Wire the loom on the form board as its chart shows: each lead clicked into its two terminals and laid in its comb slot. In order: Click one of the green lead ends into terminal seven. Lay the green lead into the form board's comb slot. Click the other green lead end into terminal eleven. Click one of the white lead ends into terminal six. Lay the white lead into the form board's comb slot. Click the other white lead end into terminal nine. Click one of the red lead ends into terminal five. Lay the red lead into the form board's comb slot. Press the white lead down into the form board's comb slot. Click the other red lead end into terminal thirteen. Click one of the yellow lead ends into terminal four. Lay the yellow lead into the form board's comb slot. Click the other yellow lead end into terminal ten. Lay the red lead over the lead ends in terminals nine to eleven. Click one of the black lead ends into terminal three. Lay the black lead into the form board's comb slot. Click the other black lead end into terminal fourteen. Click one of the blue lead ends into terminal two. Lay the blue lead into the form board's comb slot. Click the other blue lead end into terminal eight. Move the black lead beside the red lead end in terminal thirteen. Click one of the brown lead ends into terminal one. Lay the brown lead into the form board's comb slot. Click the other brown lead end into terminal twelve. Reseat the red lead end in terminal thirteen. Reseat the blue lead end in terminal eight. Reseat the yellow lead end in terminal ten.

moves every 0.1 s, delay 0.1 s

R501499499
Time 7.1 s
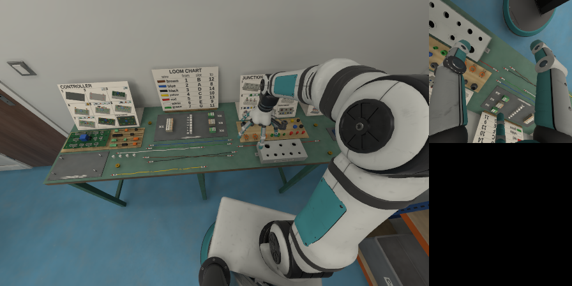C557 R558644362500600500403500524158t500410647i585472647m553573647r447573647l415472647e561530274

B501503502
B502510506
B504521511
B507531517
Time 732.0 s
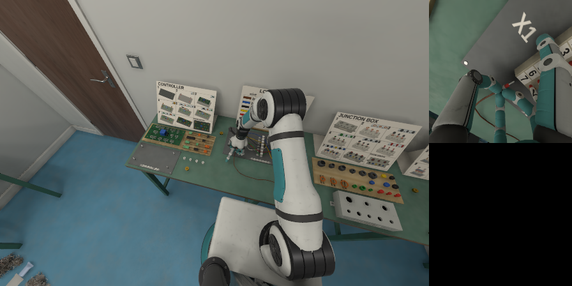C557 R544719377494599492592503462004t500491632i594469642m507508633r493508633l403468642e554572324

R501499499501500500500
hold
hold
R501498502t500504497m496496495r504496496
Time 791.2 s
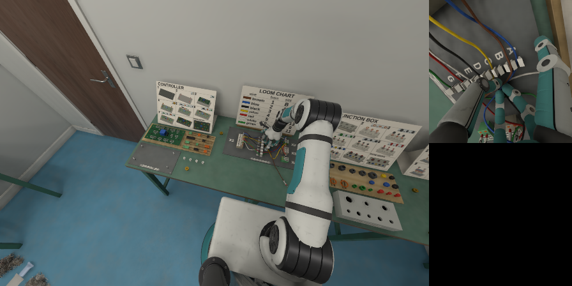C557 R598719394490599497599510493008t500492647i592470644m506508648r488513646l447483647e585584327

hold
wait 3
R500499498
R500497498
R500495498
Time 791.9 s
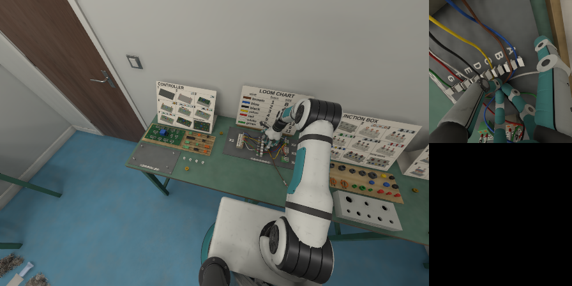C557 R598718394490599497599510493008t500492647i592470644m506508648r489514646l447483647e585583326

R500492499
R501491499
R501491499
R501491498m499499499
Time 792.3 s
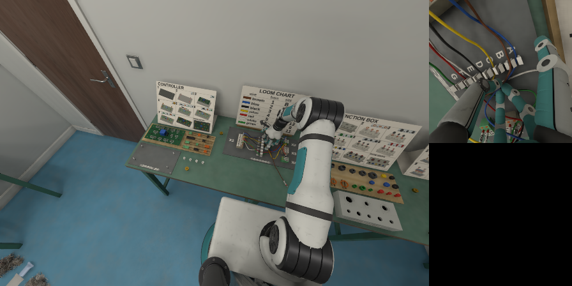C557 R598715394490599497599510493008t500492647i592470644m506507648r489515647l447483647e585581326

R501491498
R501494499
hold
hold
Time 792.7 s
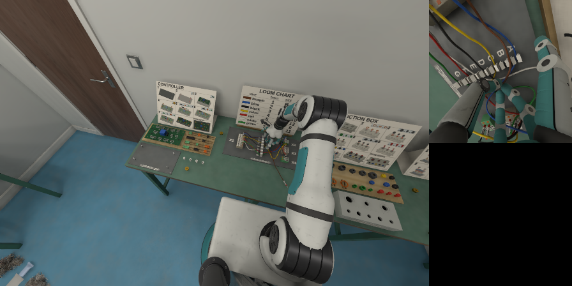C557 R598713394490599497599510493008t500492647i592470644m506507647r489515647l447483647e585580325

hold
hold
hold
hold
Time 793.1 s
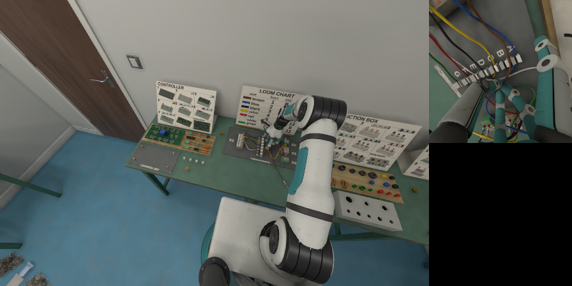C557 R598713394490599497599510493008t500492647i592470644m506507647r489515647l447483647e585580325

hold
hold
hold
R502498497501493499500
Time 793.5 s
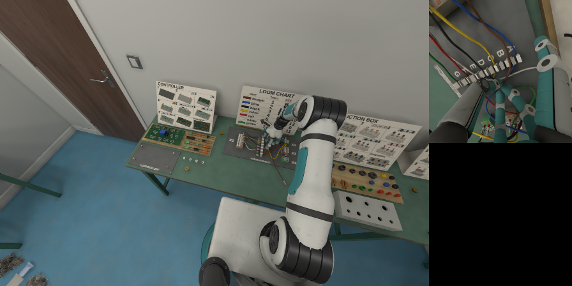C557 R598713394490599497599510494008t500492647i592470644m506507647r489515647l447483647e585580325

R503498496501487497500
R503497495502484496500
R502498494501485497500
R502498496501490498500
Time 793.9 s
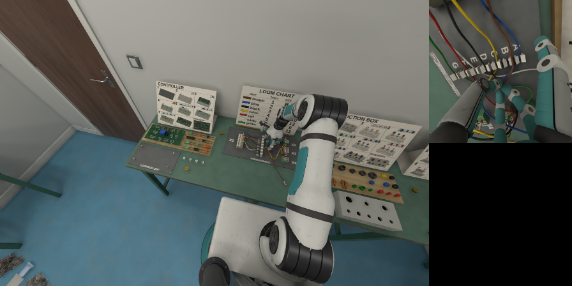C557 R599712392495600497599506514008t500492647i592470644m506507647r489515647l447483647e584578324

R501499498
R500499499500500500500
hold
hold
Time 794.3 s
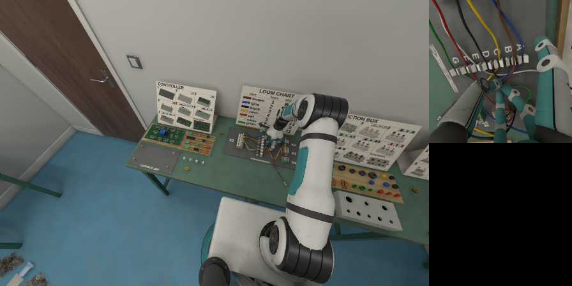C557 R599712392495600497598505517008t500492647i592470644m506507647r489515647l447483647e583577324

hold
hold
hold
R500500496500498500500
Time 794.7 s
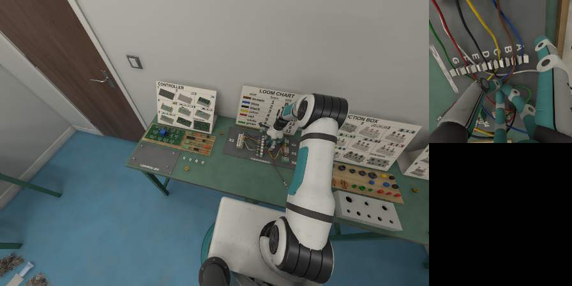C557 R599712392495600497598505517008t500492647i592470644m506507647r489515647l447483647e583577324

R500502493501497499500
R500504494501497499500
R500505496
R500506498
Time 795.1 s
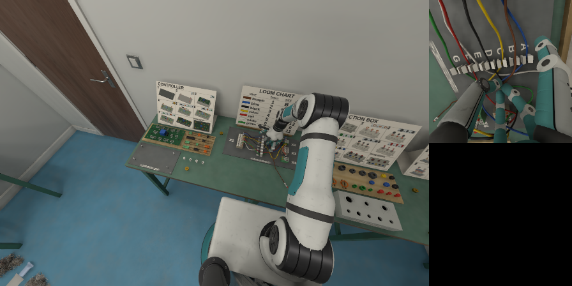C557 R599714391496600498598504521008t500492647i592470644m506507647r489515647l447483647e583577324

R500505499
hold
R501500499
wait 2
R500502498
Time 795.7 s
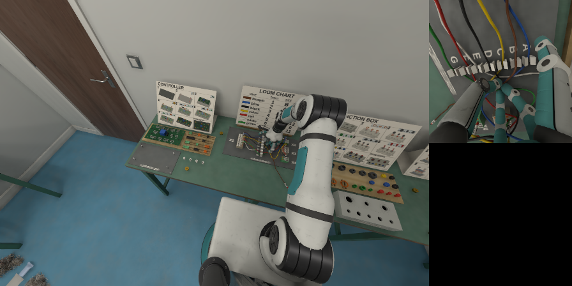C557 R599716391497600498598504521008t500492647i592470644m506507647r489515647l447483647e583578325

R500504498
R500506498
R500505498
hold
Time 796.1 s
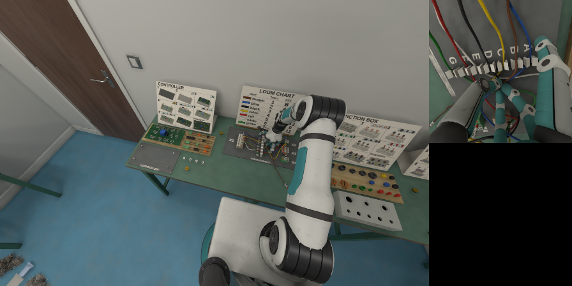C557 R599718390496600498598504521008t500492647i592470644m506507647r489515647l447483647e583580325

R501500499
hold
hold
hold
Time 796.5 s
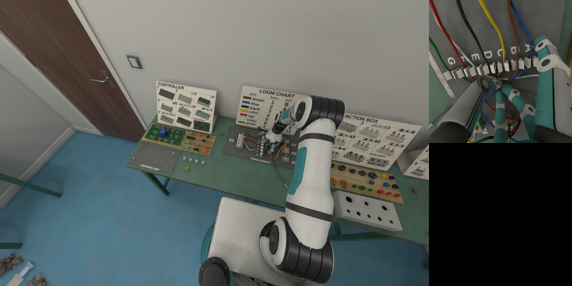C557 R599718390496600498598504521008t500492647i592470644m506507647r489515647l447483647e584580325

hold
hold
hold
Rt500496500m502503500
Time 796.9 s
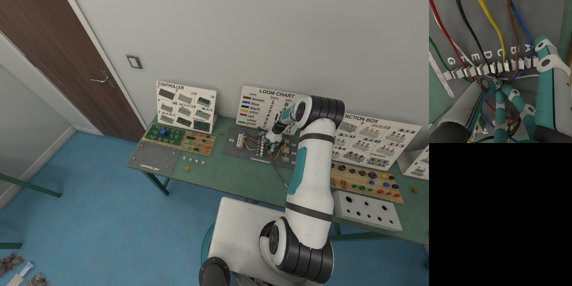C557 R599718390496600498598504521008t500491647i592470644m506507647r489515647l447483647e584580325

hold
Rt500496500
Rt500495500m502503500
Rt500495500m502503500
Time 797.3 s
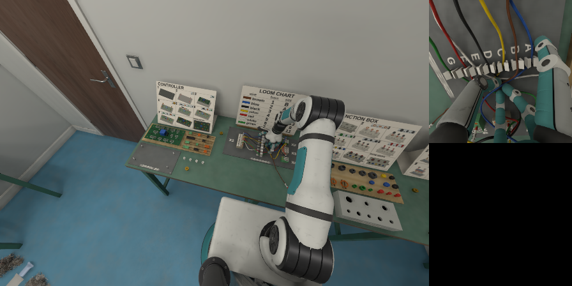C557 R599719390497600498598504521012t500488646i592470644m507510647r489515647l447483647e584580325

Rm502503500
hold
hold
hold
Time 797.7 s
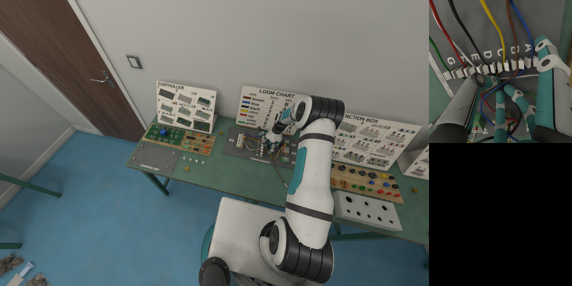C557 R599719390497600498598504521017t500485646i592470644m509513647r489515647l447483647e584580325

hold
hold
R500496499
R500493499
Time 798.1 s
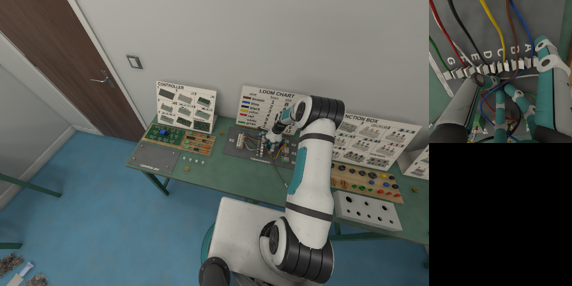C557 R599718390496600498598504521017t500484646i592470644m510513647r489515647l447483647e583580325

R500490499
R501490498
R501487498
R500484500500501500500
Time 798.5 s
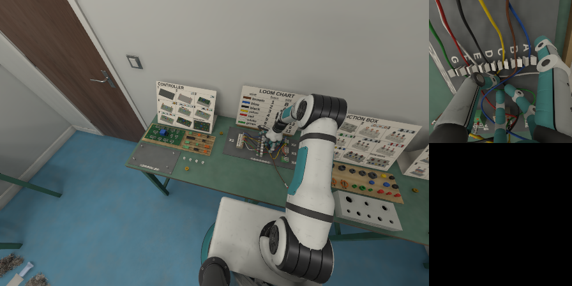C557 R599714390497600498598504521018t500484646i592470644m510513647r489515647l447483647e583576324

R498486505500507499500
R495490509501513499500
R493495514501518499500
R492498516501521498500
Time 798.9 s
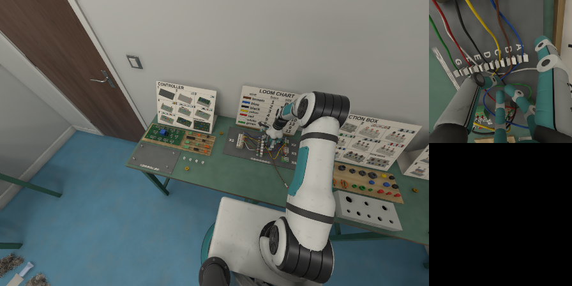C557 R598710393497600499600503507018t500484646i592470644m510513647r489515647l447483647e581575324

R492500517500522498500
R492499515500520499500
R495499509501513499500
hold
